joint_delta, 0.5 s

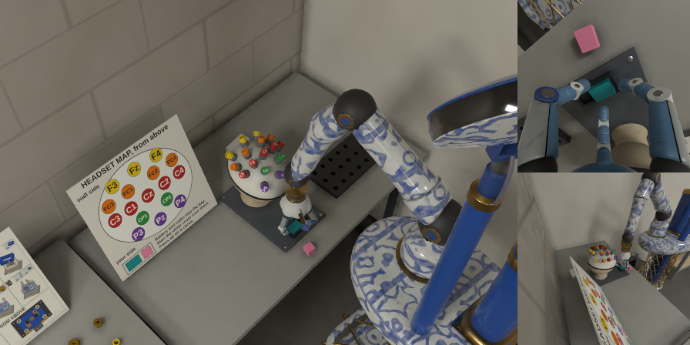R joints -14 46 6 118 -18 18 -3, 431 126 791, 0 -2 -100, 79 62 -1, 48, tips 0 -32 147, 28 16 146, -28 16 147. Torso joints 576. Base. Camera -300 816 2331, 49 -37 -79, -61 -79 -1

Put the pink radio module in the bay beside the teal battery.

R505449524582424474404501t500500500i501500500m500500500
